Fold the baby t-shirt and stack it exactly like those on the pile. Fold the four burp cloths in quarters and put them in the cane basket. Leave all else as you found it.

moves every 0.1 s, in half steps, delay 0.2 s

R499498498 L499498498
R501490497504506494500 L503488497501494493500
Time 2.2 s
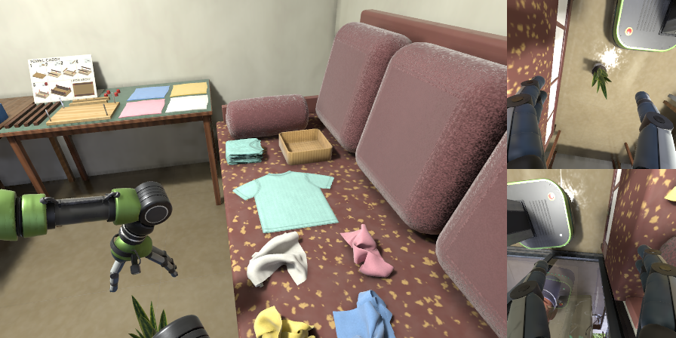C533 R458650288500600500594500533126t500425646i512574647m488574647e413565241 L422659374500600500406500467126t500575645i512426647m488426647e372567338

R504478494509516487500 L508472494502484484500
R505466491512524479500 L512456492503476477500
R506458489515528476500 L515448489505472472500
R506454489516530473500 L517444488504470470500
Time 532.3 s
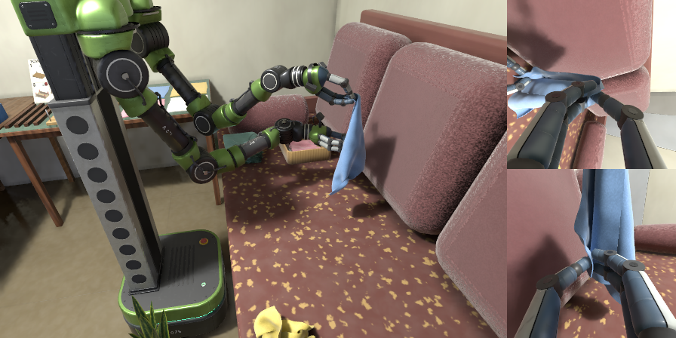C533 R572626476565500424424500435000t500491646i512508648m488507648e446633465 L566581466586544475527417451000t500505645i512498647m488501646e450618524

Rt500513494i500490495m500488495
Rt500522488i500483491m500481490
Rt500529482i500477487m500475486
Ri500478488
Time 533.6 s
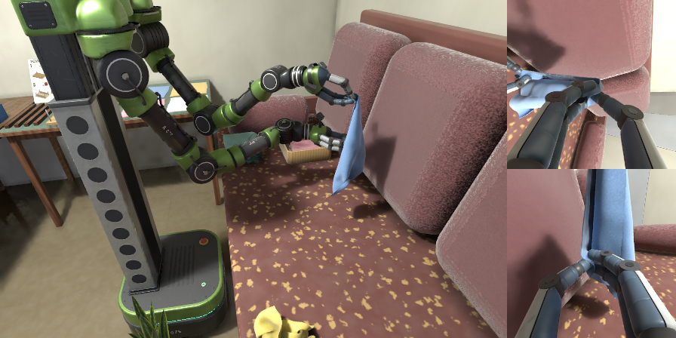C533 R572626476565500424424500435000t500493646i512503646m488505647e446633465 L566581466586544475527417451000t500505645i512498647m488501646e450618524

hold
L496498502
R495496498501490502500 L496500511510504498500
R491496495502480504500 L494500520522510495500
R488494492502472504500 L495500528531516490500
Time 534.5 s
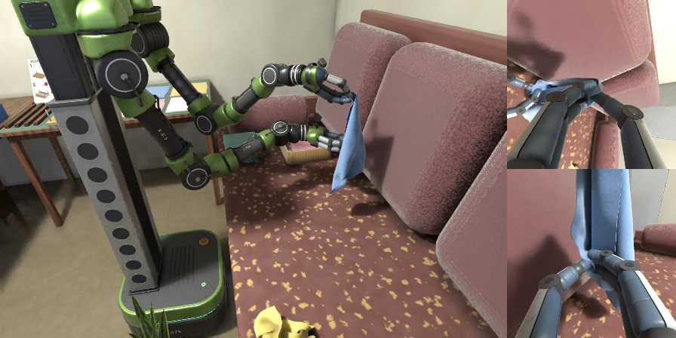C533 R570626475578503437437499422000t500493646i512503646m488504647e439637459 L565581470587543475517427433000t500505645i512499647m488501646e451619527

R487492491502466504500t500527484 L493500532538520487500
R487492491502466504500 L495500533538520487500
R489490490503466503500 L495502533539518489500
R489490490503466503500 L495500533537518490500
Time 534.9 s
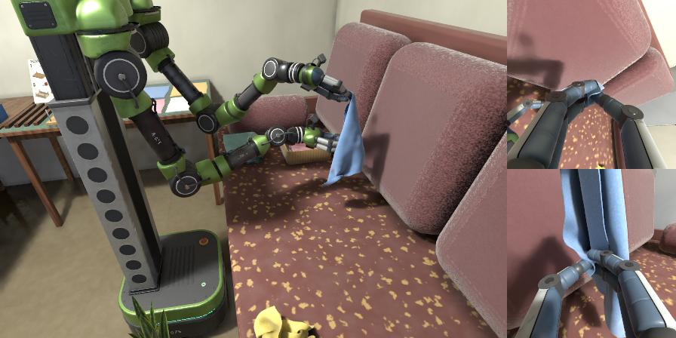C533 R569625474588506453453499412000t500493646i512503646m488504647e432639454 L565582476587543475505442418000t500504645i512499647m488500646e452620531

R489490490502466504500 L493502534537518490500
R490486492497466508500 L491506539540518491500
R492484493490466511500 L490512546543516494500
R493482494484466514500 L490516551545514497500
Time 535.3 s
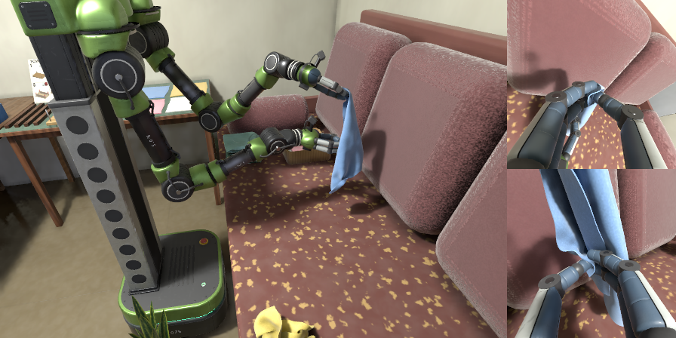C533 R568624472595509470470499405000t500494645i512502646m488504647e428640450 L564582481587543475493461408000t500504645i512499647m488500646e453619534

R495480494481468515500 L490518555548512498500
R494480492480468518500 L490520555548512498500
R496480491480470518500 L490520555548512498500
R495482489480470518500 L490520555548512498500
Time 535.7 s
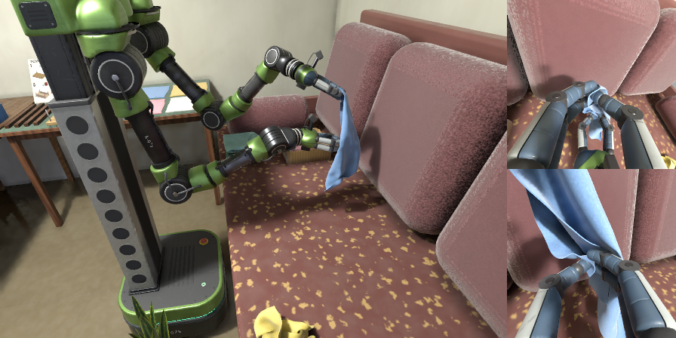C533 R567621471598516486488488401000t500494645i512502646m488504647e430640448 L563586489586547480485486402000t500504645i512499647m488500646e455619537

R495482489480470518500 L489520553548510498500
R495482489480470518500 L489520553548510498500
R496482491480470518500 L487522554548512498500
R497478493476470520500 L488530556544516500500
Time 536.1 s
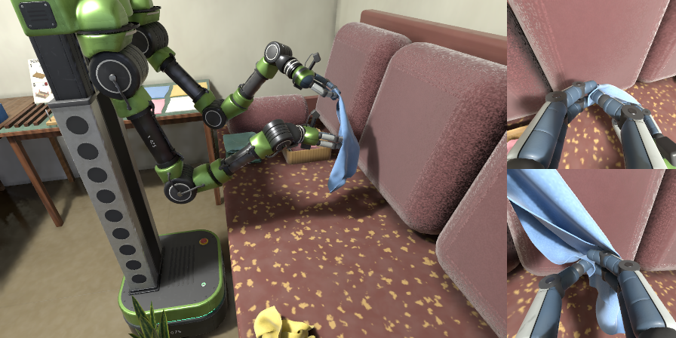C533 R566619470597525500506476403000t500494645i512502646m488504647e436639447 L562589498586549488479512403000t500504645i512499647m488500646e456618538

R498474495473472519500 L489540558539518500500
R497472499471474518500 L488548560538520501500
R499472498468474517500 L489552562538522501500
R499472498468476517500 L488554560536524501500t500475485
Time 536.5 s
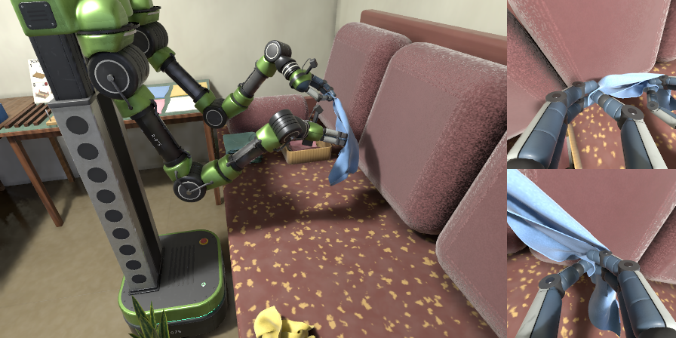C533 R566616469593535512525465410000t500494645i512502646m488504647e445636446 L560595507586551491471534411000t500504645i512499647m488500646e455619542

R499470498468476517500 L488556560536524501500
R497470499469476518500 L488554560536524501500
R497472499469476518500 L487552559534522502500
R498478501477482513500 L491538544525516502500
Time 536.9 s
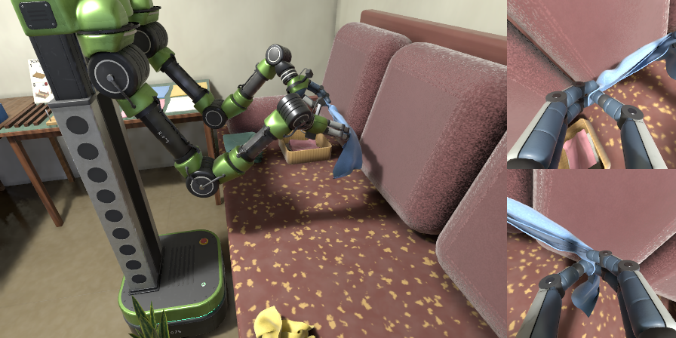C533 R566612469587546517540452422000t500494645i512501646m488504647e456631446 L559604517584553491459551424000t500504645i512499647m488500646e453622546

L494522525
L496508511507504501500
hold
hold
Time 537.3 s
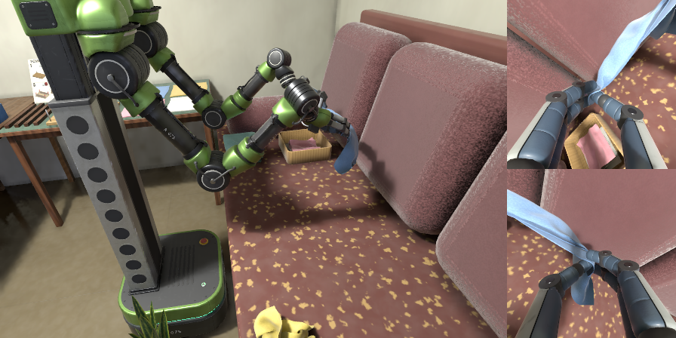C533 R566610469583552519549448430000t500494645i512501646m488504647e462627446 L558609522583554490454558433000t500504645i512499647m488499646e452623548

L498498501
hold
hold
hold
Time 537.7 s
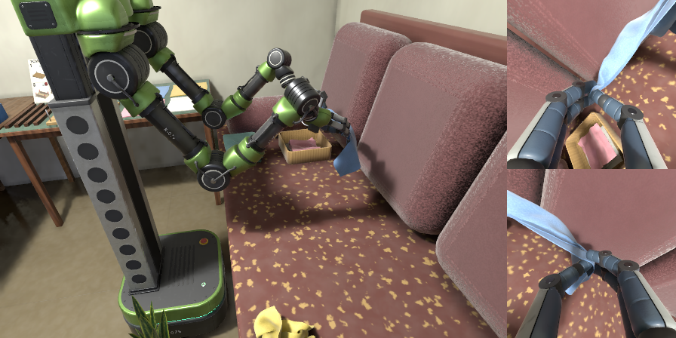C533 R566610469583552519549448430000t500494645i512501646m488504647e462627446 L558610522583555491454559434000t500504645i512499647m488499646e452623548

hold
hold
hold
hold
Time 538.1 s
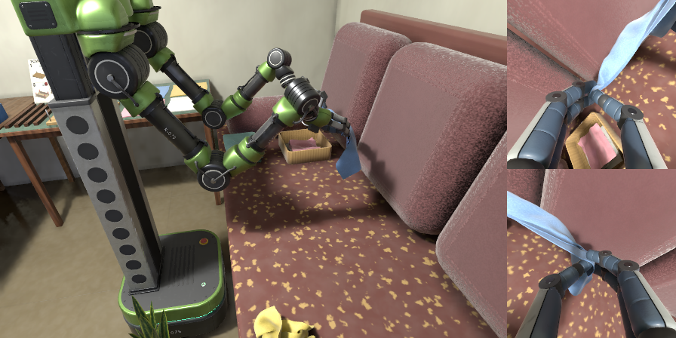C533 R566610469583552519549448430000t500494645i512501646m488504647e462627446 L558610522583555491454559434000t500504645i512499647m488499646e452623548

hold
hold
hold
hold
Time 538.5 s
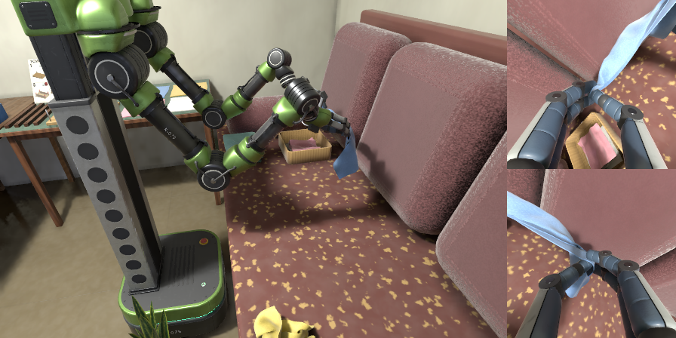C533 R566610469583552519549448430000t500494645i512501646m488504647e462627446 L558610522583555491454559434000t500504645i512499647m488499646e452623548

hold
hold
hold
hold
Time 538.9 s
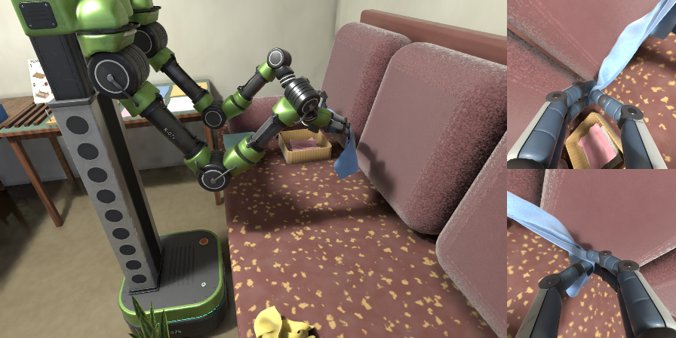C533 R566610469583552519549448430000t500494645i512501646m488504647e462627446 L558610522583555491454559434000t500504645i512499647m488499646e452623548

hold
hold
hold
hold
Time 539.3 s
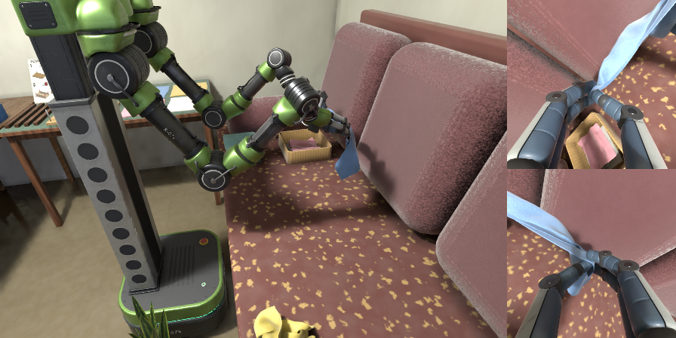C533 R566610469583552519549448430000t500494645i512501646m488504647e462627446 L558610522583555491454559434000t500504645i512499647m488499646e452623548

hold
hold
hold
hold
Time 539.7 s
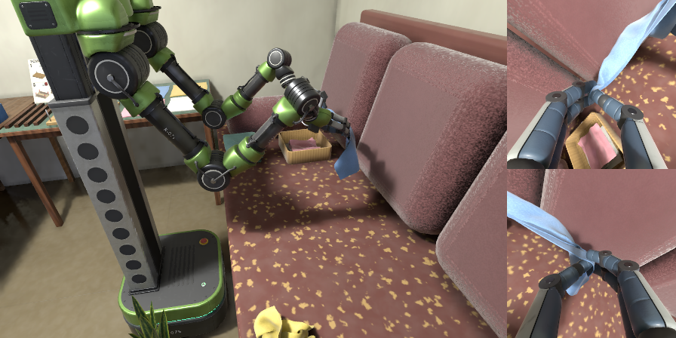C533 R566610469583552519549448430000t500494645i512501646m488504647e462627446 L558610522583555491454559434000t500504645i512499647m488499646e452623548

hold
hold
hold
hold
hold
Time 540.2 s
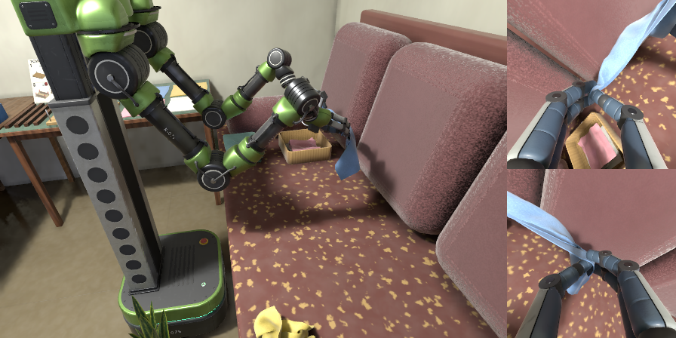C533 R566610469583552519549448430000t500494645i512501646m488504647e462627446 L558610522583555491454559434000t500504645i512499647m488499646e452623548

hold
hold
hold
hold
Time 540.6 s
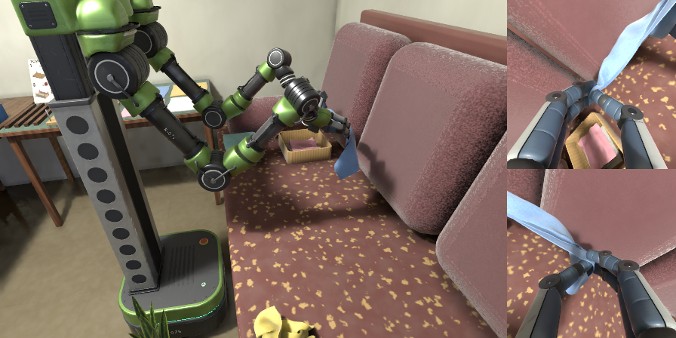C533 R566610469583552519549448430000t500494645i512501646m488504647e462627446 L558610522583555491454559434000t500504645i512499647m488499646e452623548

hold
hold
hold
hold
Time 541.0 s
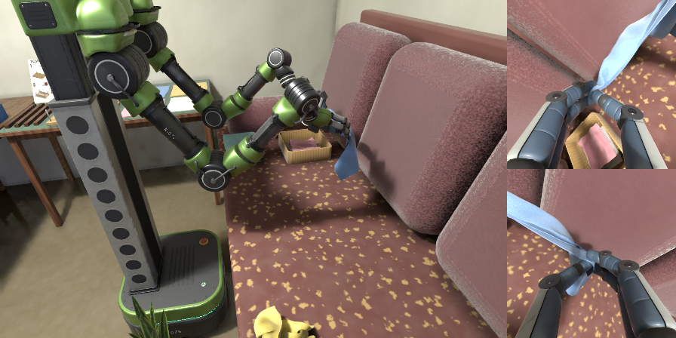C533 R566610469583552519549448430000t500494645i512501646m488504647e462627446 L558610522583555491454559434000t500504645i512499647m488500646e452623548

hold
hold
hold
hold
